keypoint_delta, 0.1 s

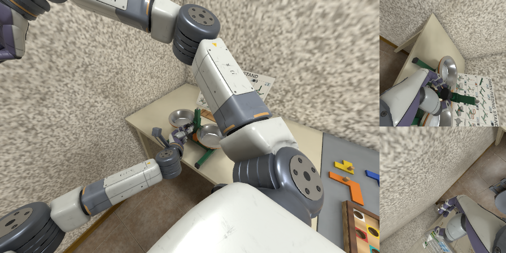R -463 52 284, -68 0 -74, -28 92 26, 32, tips 15 23 124, 24 71 125, 6 70 125, -10 40 66, -21 39 59. L -7 418 422, 66 1 75, 61 -59 -53, 26, tips 16 -24 124, 24 -66 125, 6 -64 125, -10 -40 62, -21 -39 56. Base. Head -47 44. Camera 1425, 0 69 72, 100 0 0

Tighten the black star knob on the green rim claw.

R500500500501495498498504501t499500500m500500500r500500500l500500500 L499499500495520505506478496t500491498i499507498m500503499r500500497l501499499 B500500500
